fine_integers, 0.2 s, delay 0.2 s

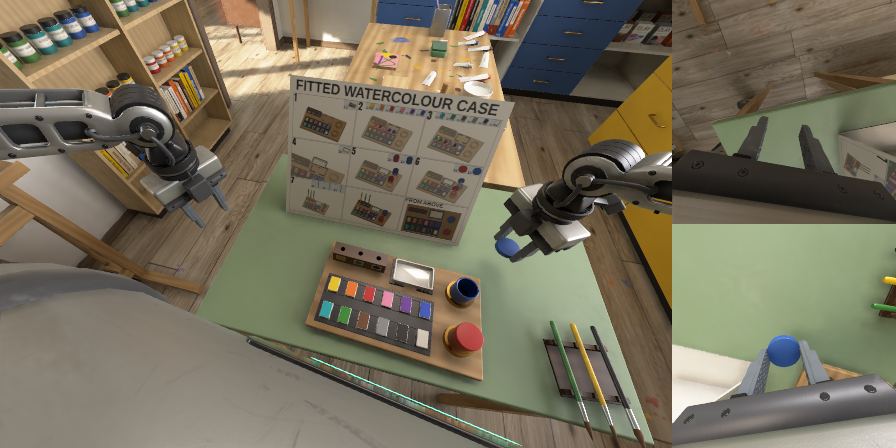R 454 -220 72, 0 0 -100, -82 -57 0, 41. L 300 360 112, 0 0 -100, 94 -34 0, 44. Base. Head 20 56. Camera 107 24 509, 53 19 -83, 34 -94 0
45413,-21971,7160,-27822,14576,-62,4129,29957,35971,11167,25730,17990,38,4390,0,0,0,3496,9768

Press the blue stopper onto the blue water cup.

38178,-17538,9554,-23641,20611,27,3155,29966,35979,11158,25731,17989,40,4390,-2,-1,0,3474,9760
